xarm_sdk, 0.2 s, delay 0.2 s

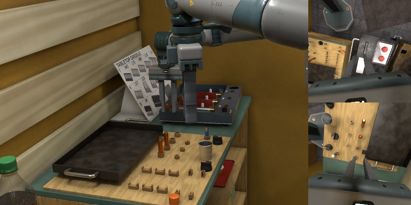R 562 -311 997, 0 0 -100, 95 -31 0, 30. L 542 329 1199, 0 1 -100, 0 100 1, 28. Base. Camera 629 1234 1528, -1 -95 -31, -100 3 -6
right.set_servo_cartesian([561.8, -310.5, 997.1, 179.9, 0.2, 72.2])
right.set_gripper_position(198)
left.set_servo_cartesian([542.4, 328.7, 1198.8, 179.7, 0.0, -180.0])
left.set_gripper_position(183)
base.move(0.0, 0.0, 0.0)

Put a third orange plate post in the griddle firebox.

right.set_servo_cartesian([579.3, -219.2, 980.7, 179.9, -0.1, 72.2])
left.set_servo_cartesian([542.3, 329.3, 1198.7, 179.7, 0.0, -180.0])
